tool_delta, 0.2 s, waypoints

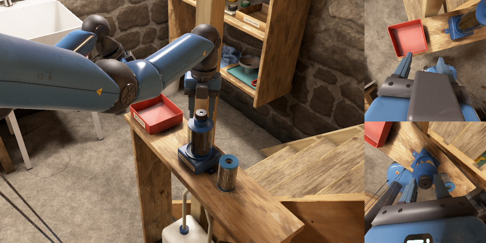R 55 592 776, 0 100 0, 100 0 -9, 43. L -143 592 902, 41 91 8, 19 0 -98, 66. Base. Camera 781, 0 63 78, 100 0 0

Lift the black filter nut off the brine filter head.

R499501501500500500458 L500500499 B500500500
